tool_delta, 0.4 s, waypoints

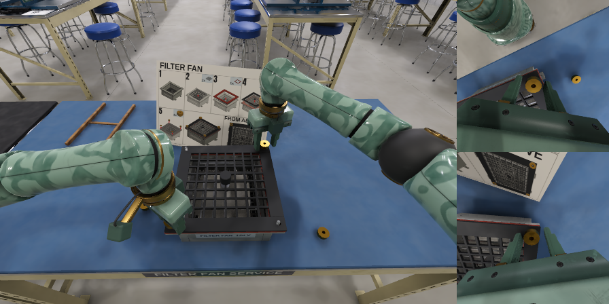R 111 420 437, 0 100 0, 95 0 32, 44. L -124 420 196, 0 100 0, -81 0 59, 44. Base. Head 0 46. Camera 551, 0 72 69, 100 0 0

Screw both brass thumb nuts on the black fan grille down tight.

R500500500500500389500 L501500500500500388500 B500500500
